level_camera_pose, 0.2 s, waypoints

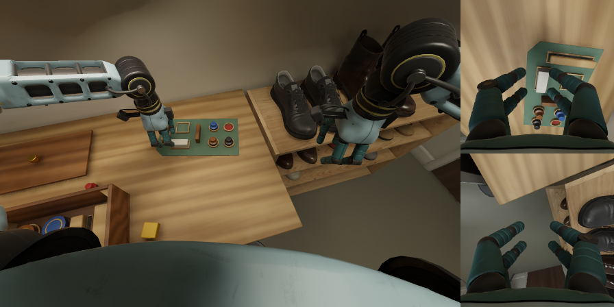R 233 356 216, 0 100 0, 8 0 100, 38, tips 18 -27 131, 19 27 131, -19 27 131, -19 -26 131. L -206 474 333, -1 100 0, -12 -1 99, 34, tips 19 25 131, 19 -25 131, -19 -25 131, -19 25 131. Base. Camera 1352, 0 87 50, 100 0 0
R558589304500600500508500600038t500500500i500500500m500500500r500500500 L448618333499600500488499599034t500500500i500500500m500500500r500500500 B500500500

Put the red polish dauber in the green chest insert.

Rt500499500 L435617326499600500464500593034m500499500
